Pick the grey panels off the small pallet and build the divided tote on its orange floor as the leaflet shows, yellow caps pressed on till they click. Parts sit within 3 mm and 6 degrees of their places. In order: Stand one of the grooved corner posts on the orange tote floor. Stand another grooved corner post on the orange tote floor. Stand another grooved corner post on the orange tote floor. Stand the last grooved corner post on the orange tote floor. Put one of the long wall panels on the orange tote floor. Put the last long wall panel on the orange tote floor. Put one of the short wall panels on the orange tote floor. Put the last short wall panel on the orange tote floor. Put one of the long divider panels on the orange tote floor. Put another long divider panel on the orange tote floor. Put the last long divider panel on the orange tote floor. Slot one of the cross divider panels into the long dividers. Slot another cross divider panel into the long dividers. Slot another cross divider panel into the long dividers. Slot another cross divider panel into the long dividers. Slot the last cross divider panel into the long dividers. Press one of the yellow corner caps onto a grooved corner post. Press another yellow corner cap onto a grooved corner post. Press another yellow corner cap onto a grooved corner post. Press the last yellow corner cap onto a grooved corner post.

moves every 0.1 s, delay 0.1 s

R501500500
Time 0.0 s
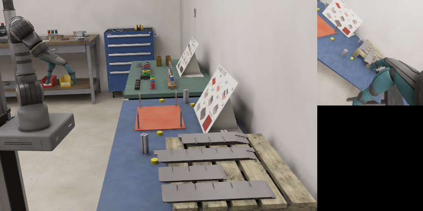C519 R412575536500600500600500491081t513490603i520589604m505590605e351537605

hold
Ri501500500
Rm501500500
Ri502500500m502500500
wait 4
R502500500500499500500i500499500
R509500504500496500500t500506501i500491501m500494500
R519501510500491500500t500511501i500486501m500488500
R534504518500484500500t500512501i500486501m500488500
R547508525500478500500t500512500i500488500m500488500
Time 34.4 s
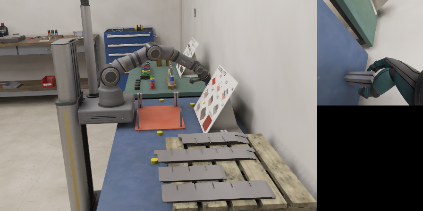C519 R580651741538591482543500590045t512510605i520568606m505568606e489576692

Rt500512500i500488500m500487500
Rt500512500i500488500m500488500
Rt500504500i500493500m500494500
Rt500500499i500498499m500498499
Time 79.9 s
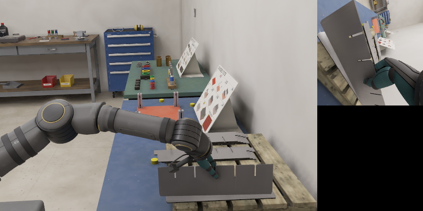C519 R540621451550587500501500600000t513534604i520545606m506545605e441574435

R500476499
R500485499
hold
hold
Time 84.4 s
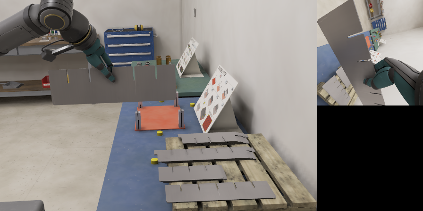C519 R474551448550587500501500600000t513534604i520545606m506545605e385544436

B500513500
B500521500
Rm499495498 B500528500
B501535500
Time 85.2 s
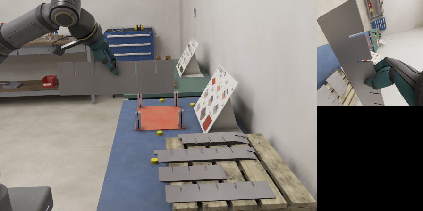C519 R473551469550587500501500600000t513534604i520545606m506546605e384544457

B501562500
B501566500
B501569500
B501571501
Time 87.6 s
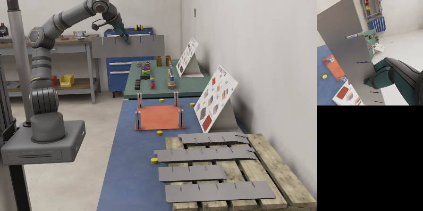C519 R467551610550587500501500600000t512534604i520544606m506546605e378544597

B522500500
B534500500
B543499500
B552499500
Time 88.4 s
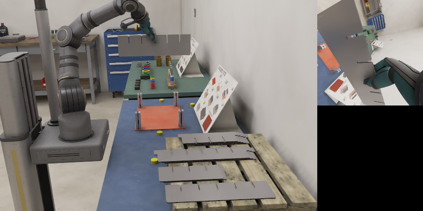C519 R499551611550587500501500600000t512534604i520544606m506546605e410544599

B567500500
B564499500
B559499500
B551499500
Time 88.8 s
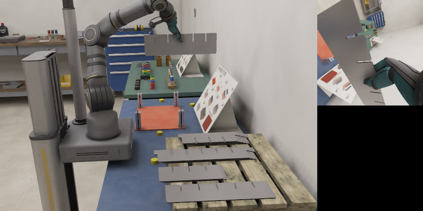C519 R527551612550587500501500600000t512534604i520544606m506546605e438544600

B543500500
B532500500
B521500500
B510500500
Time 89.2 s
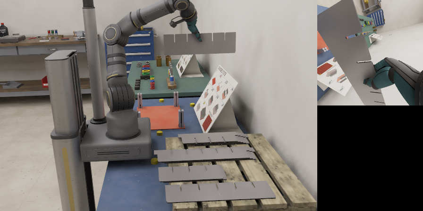C519 R546551613550587500501500600000t512534604i520544606m506546605e457544601

hold
hold
hold
hold
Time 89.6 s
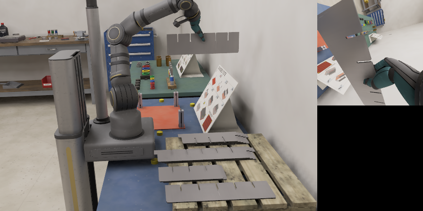C519 R548551613550587500501500600000t512534604i520544606m506546605e459544601

B501500500
B506501500
B514503500
B518505500
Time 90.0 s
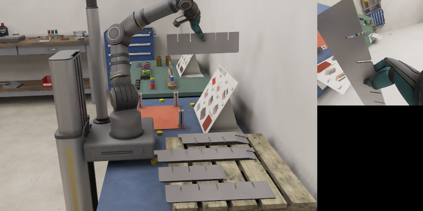C519 R549551613550586500501500600000t512534604i520544606m506546605e460544601

B513503500
hold
hold
hold
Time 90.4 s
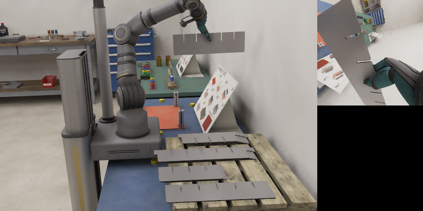C519 R555551615550587500501500600000t512534604i520544606m506546605e465544603

hold
hold
hold
R505498506500495500500
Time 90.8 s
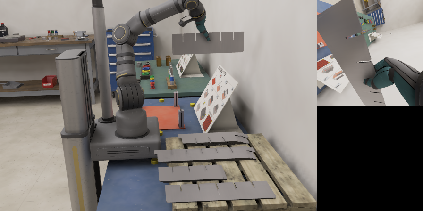C519 R554551615550587500501500600000t512534604i520544606m506546605e465544603

R511497515501490500500
R518496527501482501500
R522495537502477501500e539490475
R520495546502471500500e548497484
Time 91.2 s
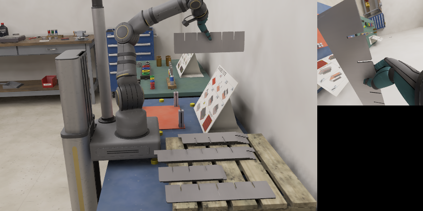C519 R557551619549587504492500600000t512534604i520544606m506546605e469542599

R516497553503468499500
R507505557503465499500
R499515559504464500500
R488526559503465501500i497492496m499494497
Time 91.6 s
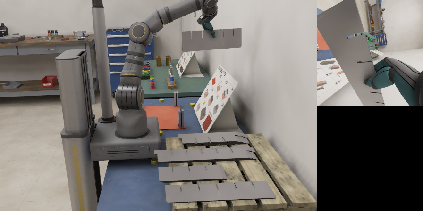C519 R562551639544587524455498589000t512534604i520544606m506546605e488544598

R479534557503467501500
R471540553503470501500
R466543549503472501500
R463547544502474501500e490507517
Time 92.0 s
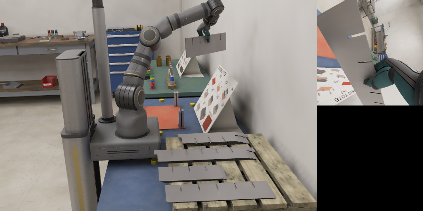C519 R556560656533586539428496570000t512534604i519544605m505546605e492548604

R461549541502476501500
R461552537501477501500
R461554534501478500500
R463557530501478500500
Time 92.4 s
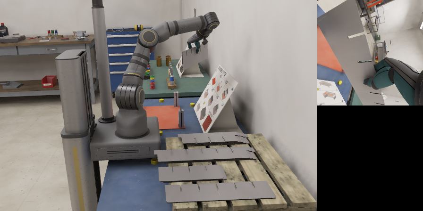C519 R544576671519585548412494547000t512534604i519544605m505545605e488551609

R464559527501478500500
R467562524501479501500e497518520
R470565521501479501500e499524523
R477565516501479501500
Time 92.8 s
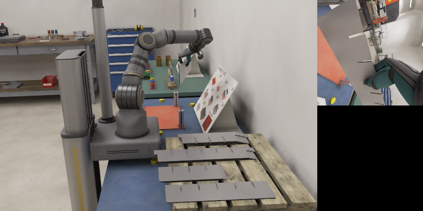C519 R531596681507585552403493524000t512534604i519544605m505545605e485556616

R482562511501480500500
R489551507501484500500
R493538503501488500500
R497522501
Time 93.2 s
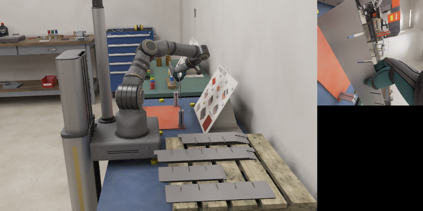C519 R524616686495584553400493502000t512534604i519544605m505545605e487565624

hold
R500503499
hold
hold
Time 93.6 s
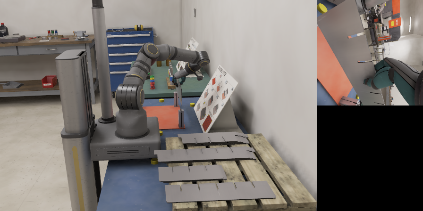C519 R523622686491584553400492496000t512534604i519544605m505545605e488568626

hold
R500503498502500501500t501512495i499493497
R499507497503501502500
R499510497503501502500
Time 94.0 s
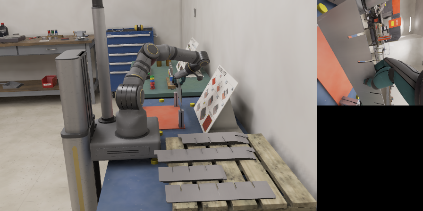C519 R523623686491584554400492496000t512534604i519544605m505545605e488569626

R499509498
R500507499502501501500
R500506499
R500505499
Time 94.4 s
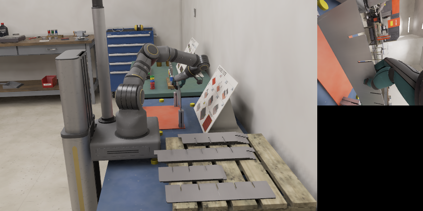C519 R523626686490582556401491496000t512534604i519544605m505545605e488569626

R499504499
R500504499
R500504500
R501503499
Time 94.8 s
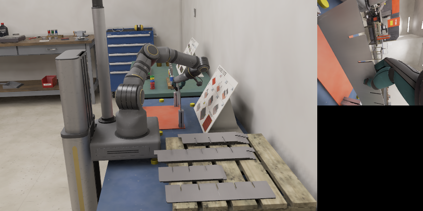C519 R523628686490582557401490497000t512534604i519544605m505545605e487570626

hold
R501500499
hold
hold
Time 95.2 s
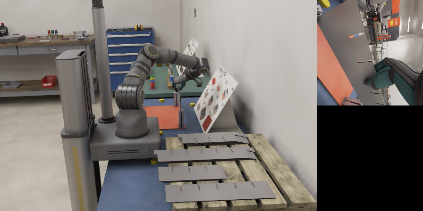C519 R523629686490582557401490497000t512534604i519544605m505545605e488570627

hold
R501501499499500500500
R501504500497499500500
R501505500
R500504500497500500500
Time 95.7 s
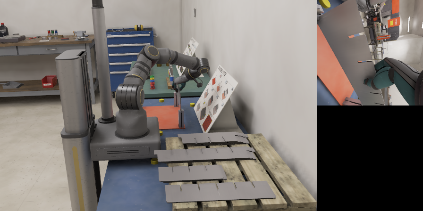C519 R523630686490583555401490497000t512534604i519544605m505545605e488571627

R499502499498500500500
R499501499498499500500
R499502499
R500503500499499500500
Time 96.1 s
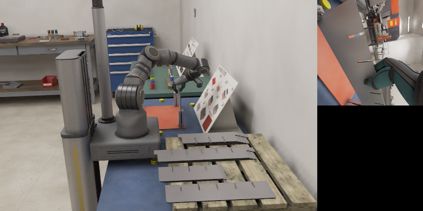C519 R523631686490584553401490496000t512534604i519544605m505545605e488572628

R501504499499500500500
R502504499499501500500
R502504500498501500500
R501504500
